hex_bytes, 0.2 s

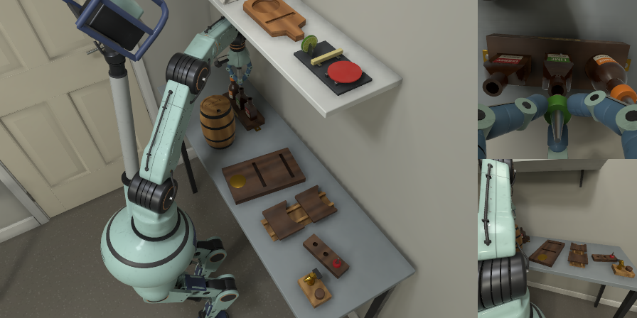R -67 1001 1235, 0 100 0, -2 0 100, 18, tips 0 -17 146, 15 9 146, -14 9 146. Base. Camera 1176, -6 77 63, 100 7 0

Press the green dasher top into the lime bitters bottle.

80180180D800800800F94800800800800800800800800800800800800
